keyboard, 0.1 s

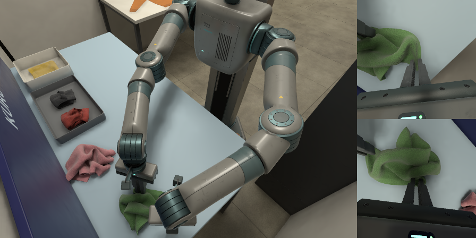R -139 747 252, -4 99 -13, -96 0 28, 11. L -20 748 144, -4 100 8, 100 4 -1, 10. Base. Camera 765, 0 79 62, 100 0 0

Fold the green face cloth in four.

R> d1 x2 L> a1 x3
